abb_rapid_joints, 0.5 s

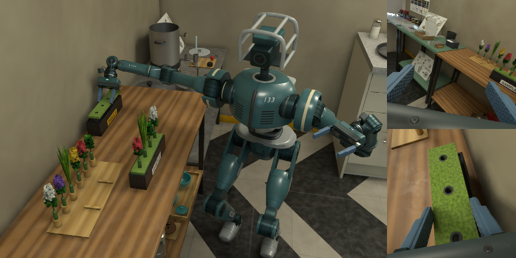R joints 117 111 -90 43 -68 94 -80, 197 -768 117, 70 21 -68, 28 -96 0, 57. L joints -35 43 81 140 -59 62 -19, 298 339 285, 82 -56 -12, -56 -83 4, 110. Torso joints 263. Base. Camera 1485 428 1080, -73 -39 -56, -47 88 0
T_ROB_R: MoveAbsJ [116.9,111.0,-89.8,42.9,-68.1,94.4,-80.4], vmax, fine, tool0;
T_ROB_R: g_MoveTo 56.8;
T_ROB_L: MoveAbsJ [-34.8,43.1,81.2,140.1,-58.9,61.5,-18.6], vmax, fine, tool0;
T_ROB_L: g_MoveTo 110.0;
Set_torso [262.8];
Set_base [0.0,0.0,0.0];

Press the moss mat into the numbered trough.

T_ROB_R: MoveAbsJ [119.5,108.9,-97.2,37.2,-65.6,91.9,-85.2], vmax, fine, tool0;
T_ROB_R: g_MoveTo 44.0;
T_ROB_L: MoveAbsJ [-34.8,43.2,81.3,140.2,-59.0,61.5,-18.4], vmax, fine, tool0;
Set_base [0.0,-0.1,0.0];
